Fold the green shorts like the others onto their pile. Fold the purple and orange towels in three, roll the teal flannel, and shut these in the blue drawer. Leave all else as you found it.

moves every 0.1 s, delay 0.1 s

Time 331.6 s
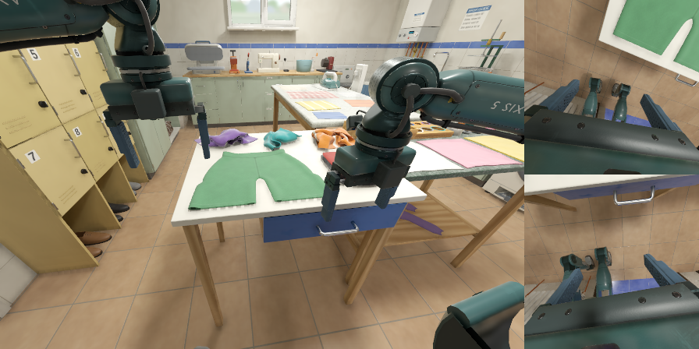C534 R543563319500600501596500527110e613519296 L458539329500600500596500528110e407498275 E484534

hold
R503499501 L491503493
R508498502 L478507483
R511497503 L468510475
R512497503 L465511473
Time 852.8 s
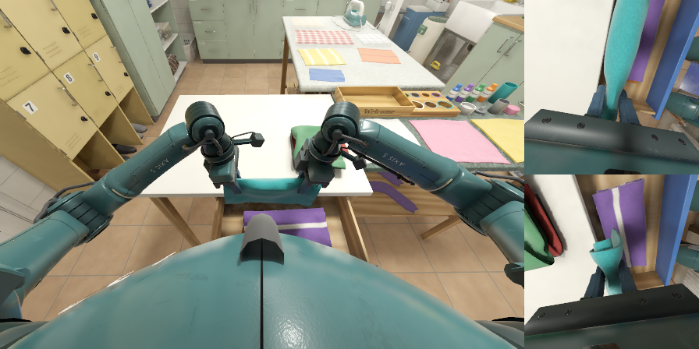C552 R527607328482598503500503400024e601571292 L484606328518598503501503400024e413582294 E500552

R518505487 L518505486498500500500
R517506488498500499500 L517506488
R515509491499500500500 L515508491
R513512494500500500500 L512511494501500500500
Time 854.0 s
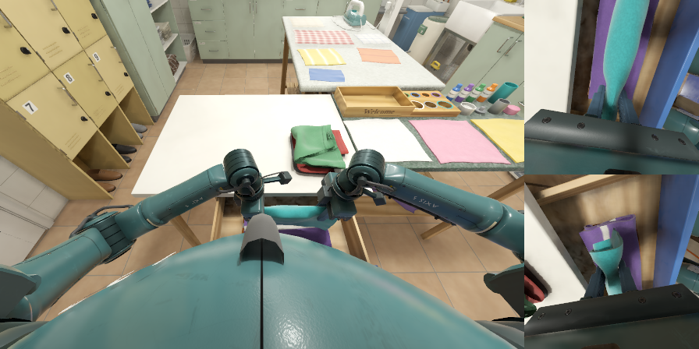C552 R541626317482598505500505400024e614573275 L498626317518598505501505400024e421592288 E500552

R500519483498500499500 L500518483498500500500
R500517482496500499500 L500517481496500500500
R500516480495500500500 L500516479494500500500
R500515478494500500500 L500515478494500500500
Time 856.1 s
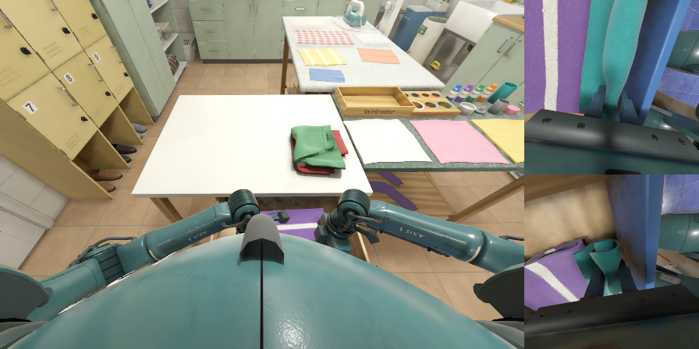C552 R541646293482595475500475403024e613579268 L499645293518595476501475403024e421600275 E500552

R500505499496499500500 L499505498496500500500
R500505498496499500500 L500505498496500500500
R500505499496500500500 L500505498496500500500
R500505499496500500500 L500505499496500500500
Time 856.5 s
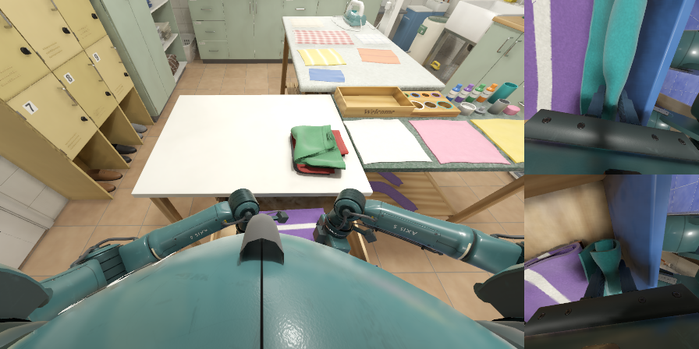C552 R541648292483593469501469405024e611581269 L498648292518593470500469405024e421601275 E500552

R500506499497500500500 L500506499497500500500
R500506499497500500500 L500506500497500500500
R500506500497500500500 L500506499497500500500
R500505500497500500500 L500505500497500500500
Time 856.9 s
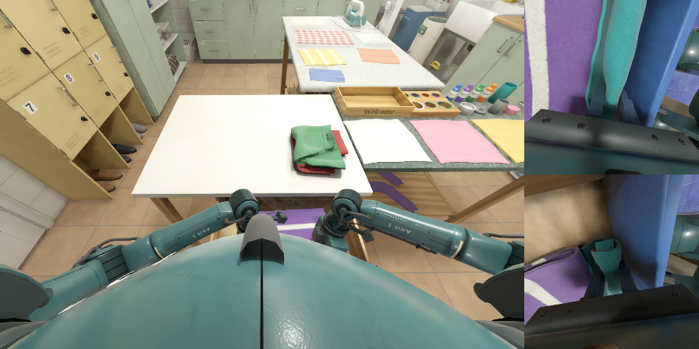C552 R541651292483592464501464407024e610582270 L498650292519592465500464407024e422601275 E500552

R500505500497500500500 L500505499
R500505499 L500505500498500500500
R500504499498500500500 L500505499498500500500
R500503499 L500504500498500500500
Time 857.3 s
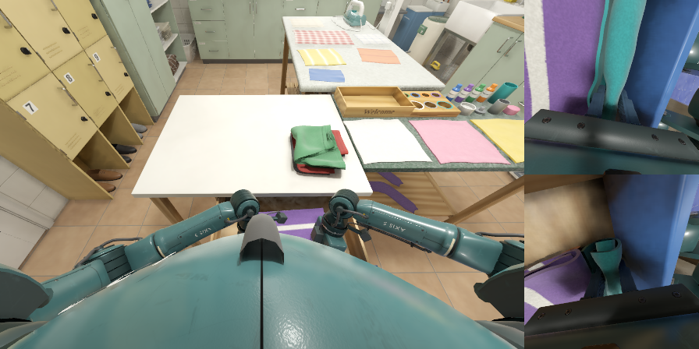C552 R541653292483590461501460408024e608583271 L498652292519591462500461408024e423601275 E500552

R500502500
hold
hold
R500500500500500500511 L500500500500500500511
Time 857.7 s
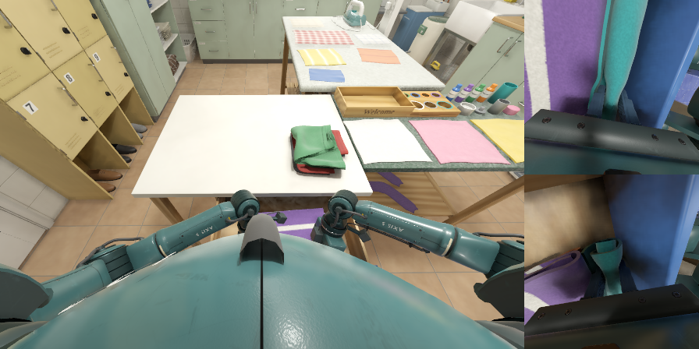C552 R541654292483590460501459409024e608583271 L498653292519590460500459409024e424601275 E500552

R500499502 L500499501
R500497503501500500500 L500498503501501501500
L500498503
L500499501500500500500
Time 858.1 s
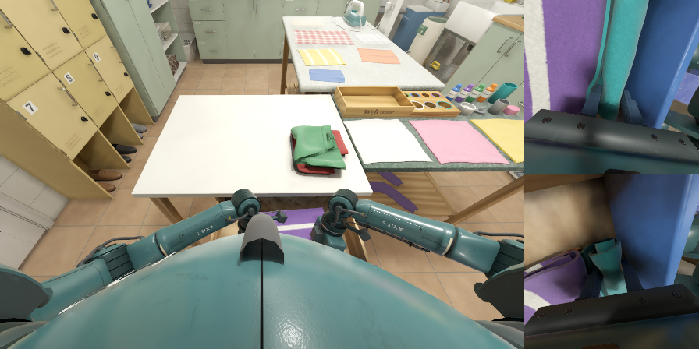C552 R541653292483590460501460408035e608583271 L498653292518590461500460408034e424601276 E500552

hold
hold
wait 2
R501500501 L499500500
R502499501 L498499500501500500500
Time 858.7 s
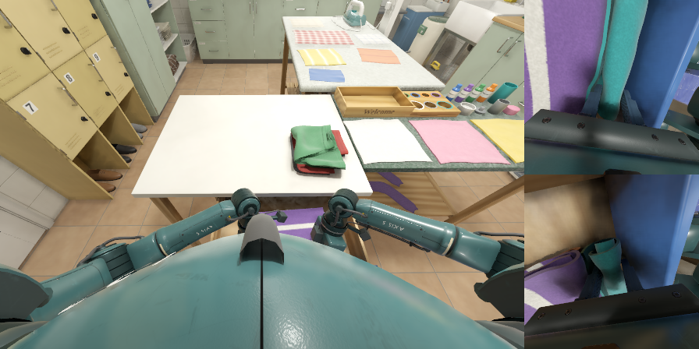C552 R541653292483590461501460408035e608583271 L498652292518590461500460408034e424601276 E500552

R504498501501501500500 L496498501
R504497500 L495498501501500500500
R505497501501500500500 L495497501501500500500
R505497501502500501500 L495497501502500501500
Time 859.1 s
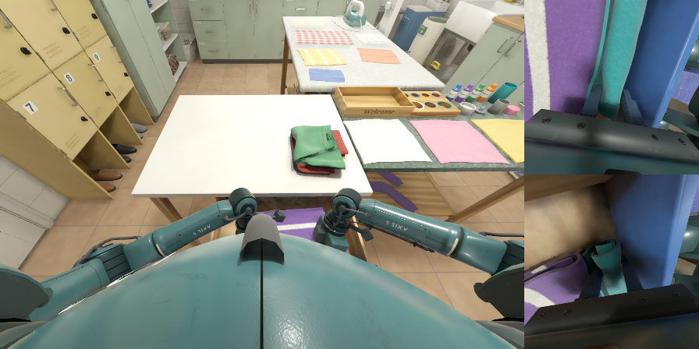C552 R543652293482591461500461408035e609582271 L497652293518591462500461408035e423601275 E500552

R504496501 L496496501
R504496501501500500500 L496496501502500500500
R504495502502500500500 L497495501
R503495501502500500500 L497496501502500500500
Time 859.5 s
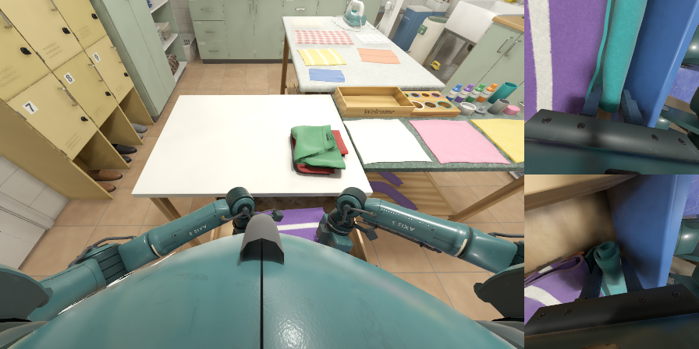C552 R545651293482591463500463407035e611581270 L495650293518592464500464407035e421600275 E500552

R503495500502500500500 L497495501502500500500
R503495501502500500500 L497495501502500500500
R503495501502500500500 L497495501502500500500
R502495501 L498495501
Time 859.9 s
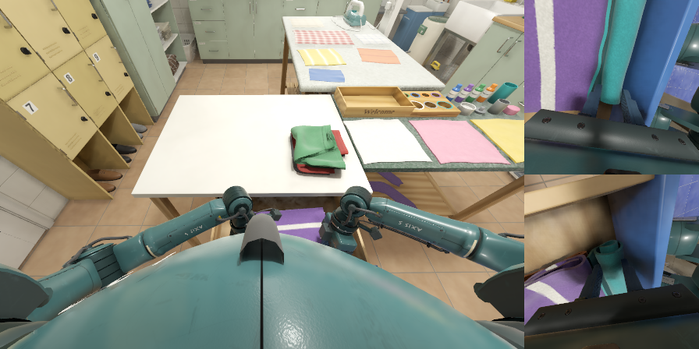C552 R546648293481592466500466406035e613579269 L494648293518593467500466406035e419600275 E500552

R501496501501500500500 L499496501501500500500
R501497501 L499497501
hold
hold
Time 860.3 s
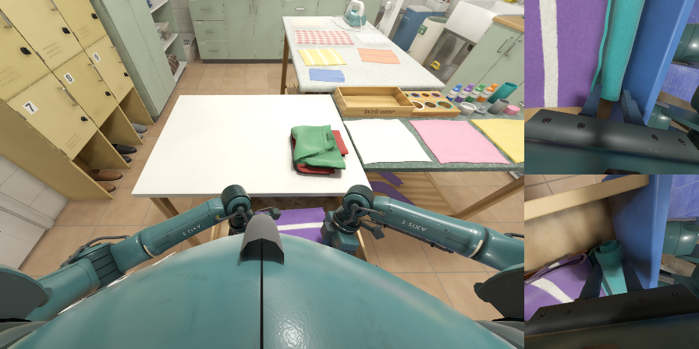C552 R547647294482593468500467406035e614578268 L493646294518593468500467405035e418599275 E500552

hold
R501499500501500500500 L499498500501500500500
R502497500502500500500 L498496500502500500500
R503494501503500499500 L497494501503500500500
R504492502503500499500 L497493501503500500500
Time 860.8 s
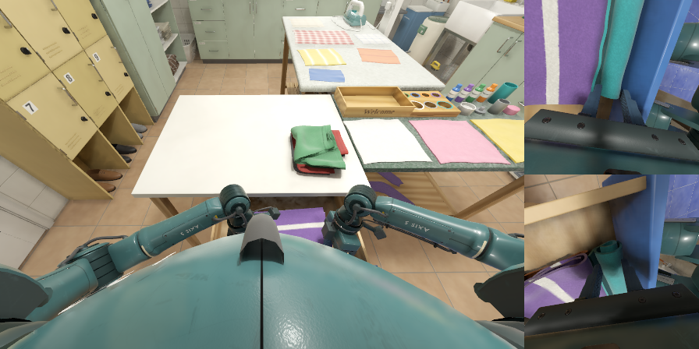C552 R547646294482593469500469405035e615577268 L493645294518594470500469405035e417599275 E500552

R505491502504500500500 L495491502504500500500
R506491501504500500500 L494490502504500500500
R505490500504500500500 L494489501504499500500
R505490501505500500500 L495490501505499500500
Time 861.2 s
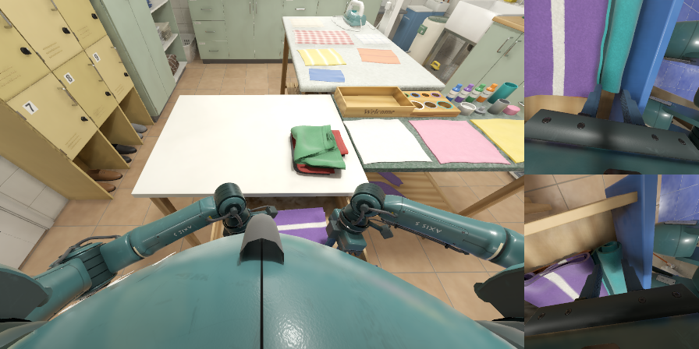C552 R549642294482595475500474403035e617574266 L491641294518595475500475403035e414598275 E500552

R505490502505500500500 L495490501505500500500
R506490501505500500500 L495490501505501500500
R505490501504500500500 L495490501504500500500
R505492501504500500500 L495492500504500500500
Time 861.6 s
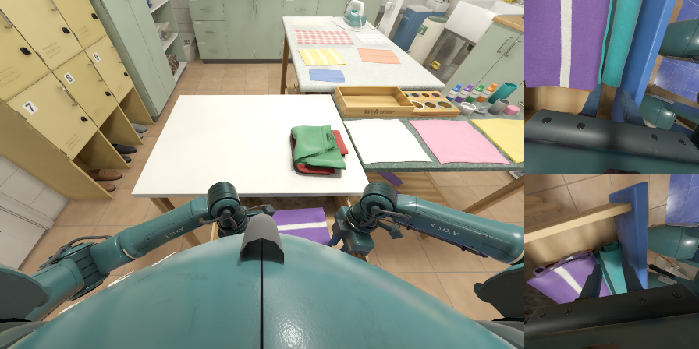C552 R551638295482597482500481402035e621571264 L489637295518597482500482402035e412597275 E500552

R504494501503500500500 L496494500503500500500
R503495500502500500500 L498495500
L499497500501500501500
hold
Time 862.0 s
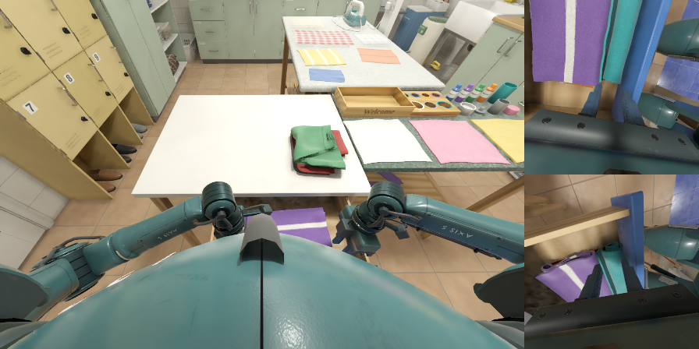C552 R553635295482597485500485401035e623568262 L487634295518597485501485401035e410596274 E500552

L500500500500500500500
hold
R500499500500500500495 L500500500500500500525
R500496501500502499500 L500496500
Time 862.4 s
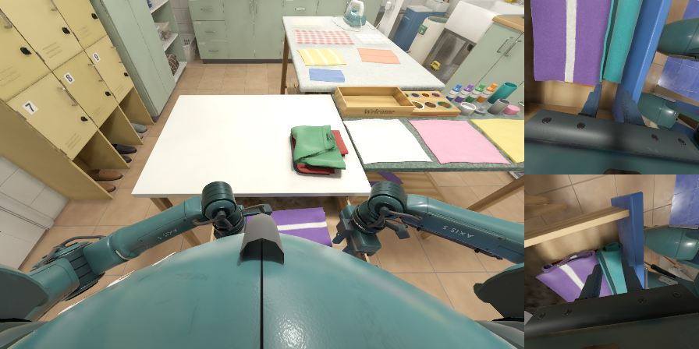C552 R553635295482597485500485401035e623568262 L487634295518597486501485401035e410596274 E500552

R500492502501506498500 L499491501501500500500
R500487503501510497500 L498486503502500500500
R500484503501512497500 L496482503503500500500
R499482503500514497500 L496479504503500499500
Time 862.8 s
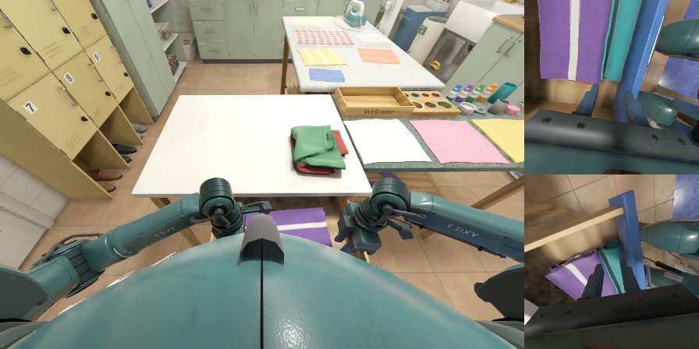C552 R553631296484598488490486401030e623567262 L487630296518598488501487401050e409595275 E500552

R499484503500516496500 L495478505503500500500
R499488504501517496500 L494480505503501500500
R499493503501517497500 L493482505503502500500
R499495503501517498500 L492484506503504500500
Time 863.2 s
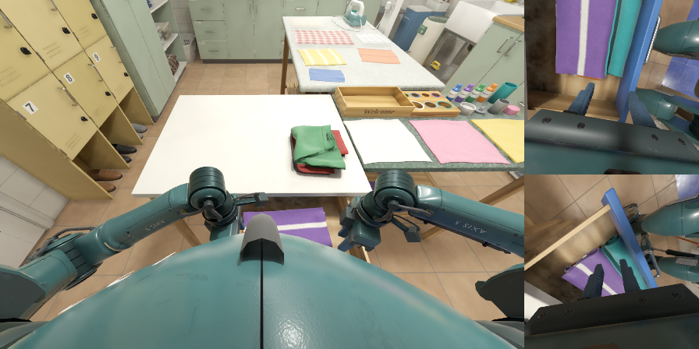C552 R552625297486599493467489406030e623566263 L484621298518598492500492400060e408593278 E500552

R499496503501518499500 L492485506503504501500
R498497503502518499500 L491485507503504501500
R498498503502517499500 L490485507504504501500
R498498503501517499500 L488485507504504501500
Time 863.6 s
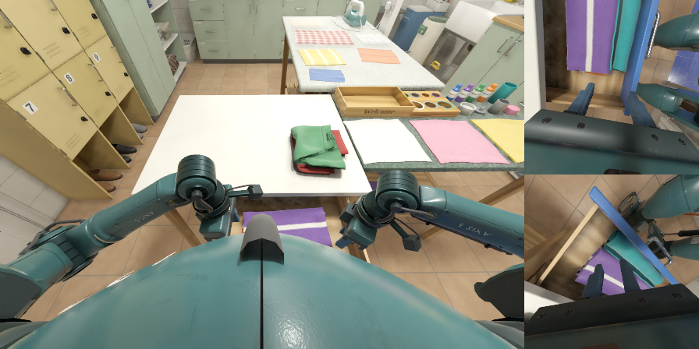C552 R552624299487599499444491418030e623566263 L481615300517598496494497400060e406590280 E500552

R499497503501517498500 L488485508503504501500
R498498502502517498500 L487486509503504501500e489487506
R498498502502517499500 L487487508503505500500e484482507
R499498502501517499500 L486488508503505500500e481479507
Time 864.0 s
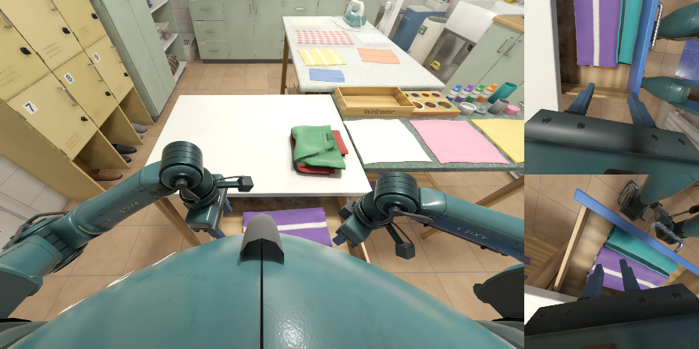C552 R551623300489599504425494434030e623568262 L476609304516599500488502401060e402586283 E500552

R499498502501517499500 L485488509503504501500e483481504
R498499502502518498500 L483489510503504501500
R498499502502518498500 L483490510503504501500
R498499502501517499500 L482491511503504501500
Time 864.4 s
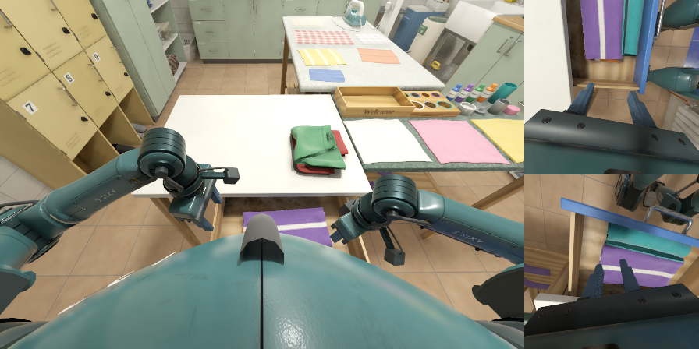C552 R550622301492599509411497455030e622570263 L469604307515599503482506402060e395578284 E500552

R498499502501517499500 L482491511503504500500
R497500501501517498500 L481493512503504500500
R498500501502517498500 L480494511503504501500
R498500501502516499500 L481495511503504501500
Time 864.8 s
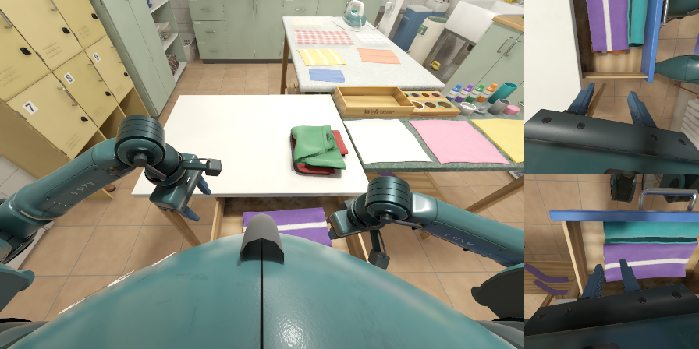C552 R549622301496599512402499478030e619573264 L461601312515599507476510403060e389573282 E500552

R498499501501514499500 L482497510503503501500
R498499500501511499500 L485499508502502500500
R499500500501508499500 L489499506501502500500
L495499503
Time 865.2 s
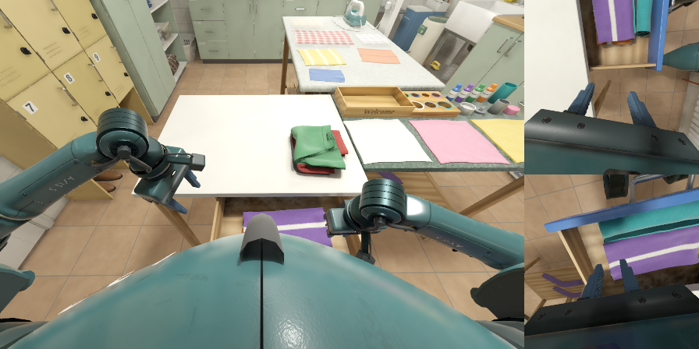C552 R549621302499599515400500497030e617577264 L454599316515598509472513405060e384570278 E500552

hold
hold
hold
B496500500
B484500500
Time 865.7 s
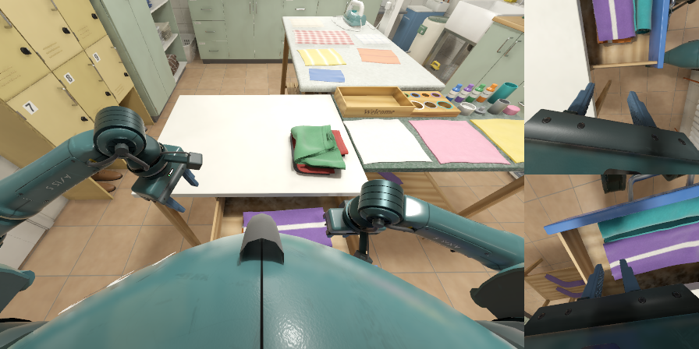C552 R549622302500599515400500499030e616577264 L454599316514599509471513405060e383569277 E500552

B468500500
L500499498501500500500 B454500500
B446500500
B445500500
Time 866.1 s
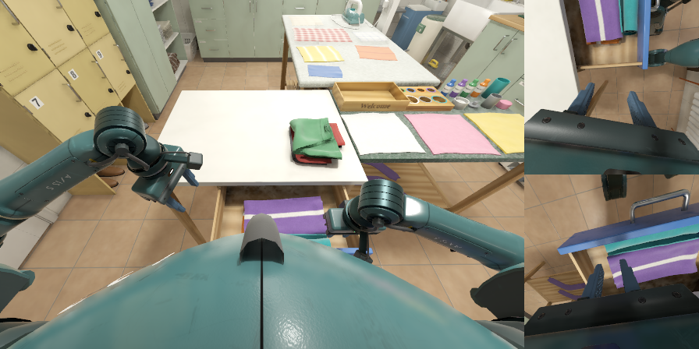C552 R549621302500599515400500499030e616577267 L454599317514598510471513405060e383569280 E500552

B451500500
B464500500
B481500500
hold
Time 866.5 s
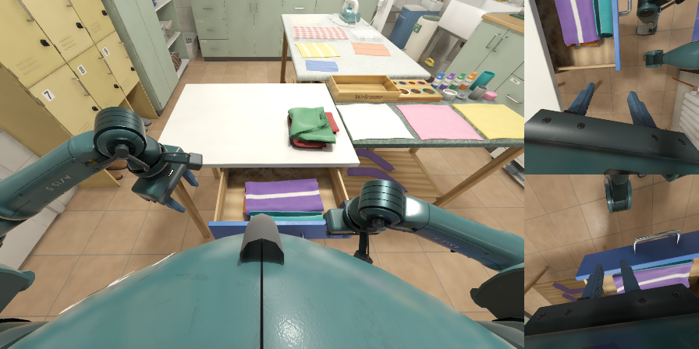C551 R549621302500599515400500499030e616577266 L454599317514598510471514405060e383569279 E500552

hold
hold
hold
hold
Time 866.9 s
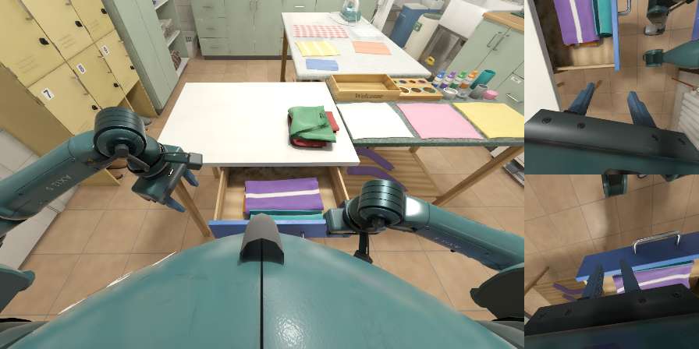C552 R549622302500599515400500499030e616577264 L454599317514598510471514405060e383569277 E500552

hold
R500504502
R500508505501500500500
R500513507502500500500
R500517509503500500500
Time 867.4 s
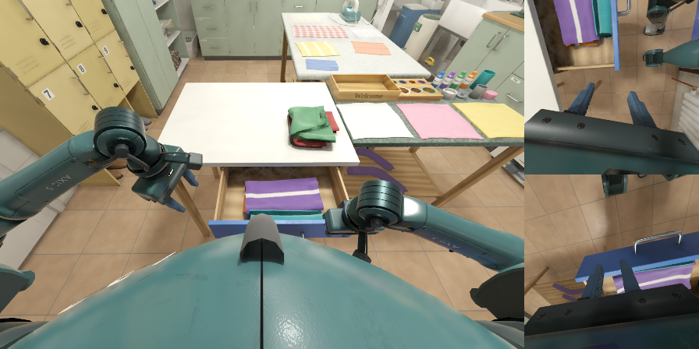C552 R549623303500599515400500499030e616578264 L454599317514598510471514405060e383569277 E500552

R501521509503501500500
R501522509503501500500
R500522507
R499520506502500500500
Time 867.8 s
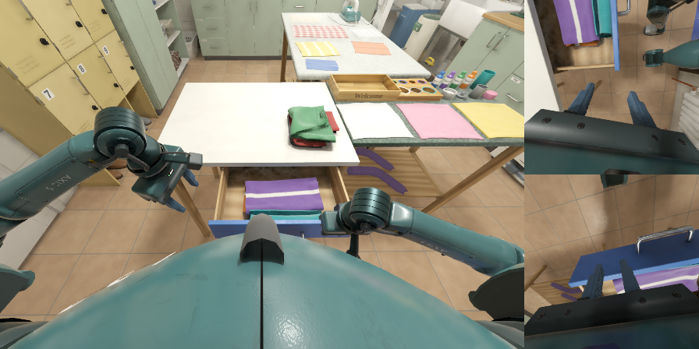C552 R549631306500598519400500500030e615580263 L454599317514598510471514405060e383569277 E500552

R500516504
R500512501502500500500
R500506500
hold
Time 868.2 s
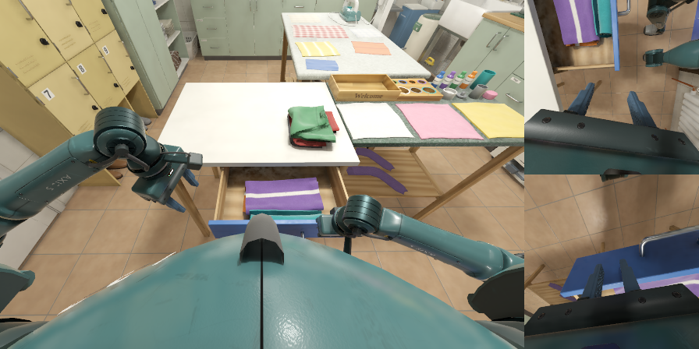C552 R549638308500598521400500499030e614582261 L454599317514598510471514405060e383569277 E500552

hold
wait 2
R500500501
R501500501
hold
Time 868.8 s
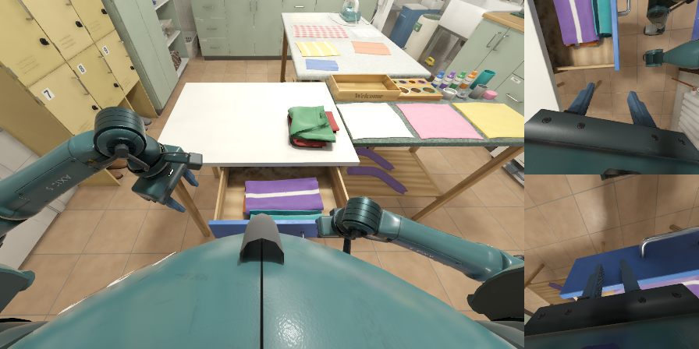C552 R549639308500598522400500500030e614582261 L454599317514598510471514405060e383569277 E500552

hold
hold
R500500503
R500500506
R499500510501500500500
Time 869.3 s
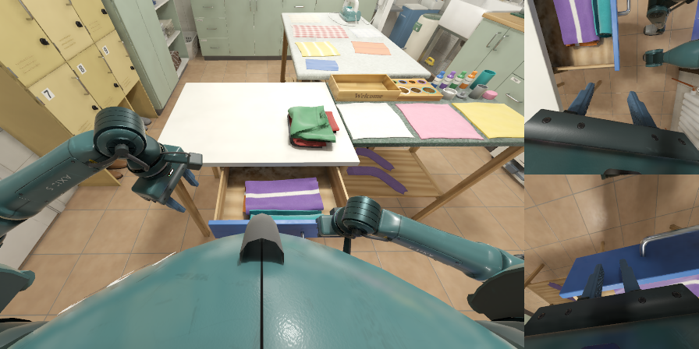C552 R549639309500598522400500500030e614582261 L454599317514598510471514405060e383569277 E500552

R499501513502500501500
R499501516503500501500
R500501518503500500500
R500501520503500500500
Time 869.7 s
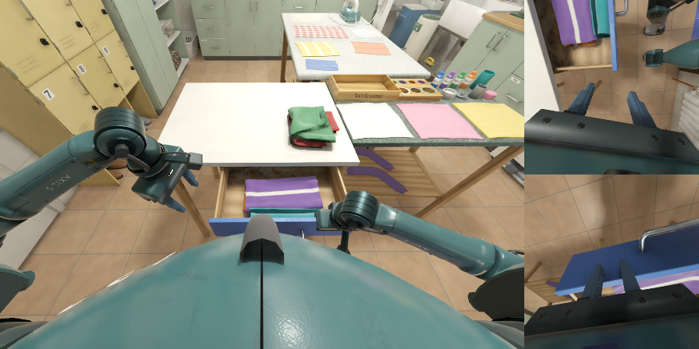C552 R549639314499597524400500499030e613582263 L454599317514598510471514405060e383569278 E500552

R500501520503500500500
R500500519503500500500
R500500518503500500500
R499500519503500500500
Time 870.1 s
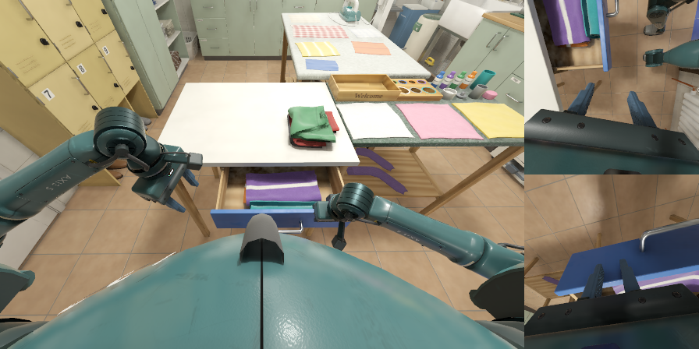C552 R549639322500596528400500499030e611583266 L454599317514598510471514405060e383569277 E500552

R499501519503500500500
R499501519503500500500
R499501519503500500500
R500500519
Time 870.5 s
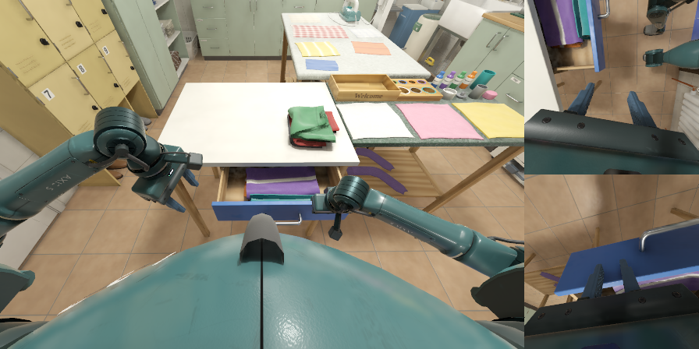C552 R549639329500595531400500499030e609584268 L454599317514598510471514405060e383569277 E500552

R500500519503500501500
R500500519503500501500
R500500518503500500500
R500501518503501500500
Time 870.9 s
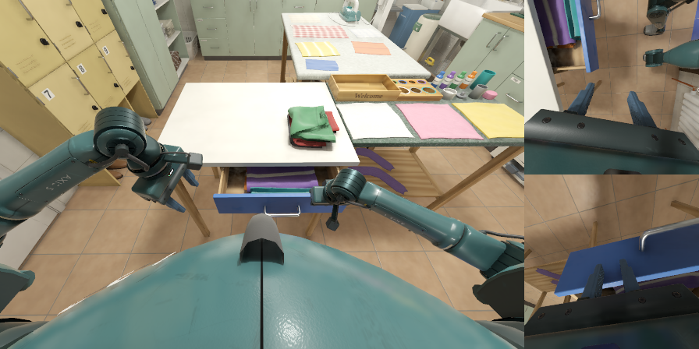C552 R548640336499594534400499499030e607584271 L454599317514598510471514405060e383569278 E500552

R500501518504500500500
R500501519504500500500
R500500519503500500500
R500500518503500500500
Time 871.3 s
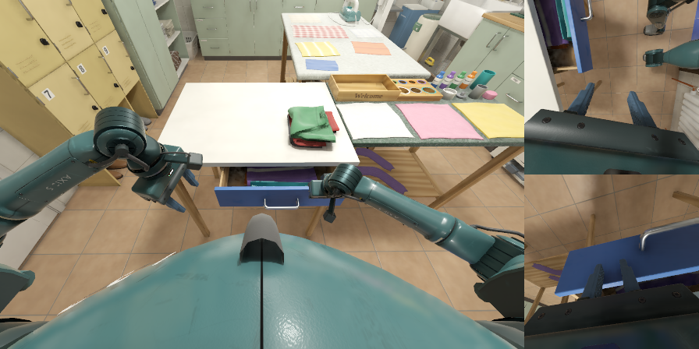C552 R548640344499592539400500499030e605585273 L454599317514598510471514405060e383569278 E500552

R500500518503500500500
R500500518504500500500
R499500519
R499500518503500500500
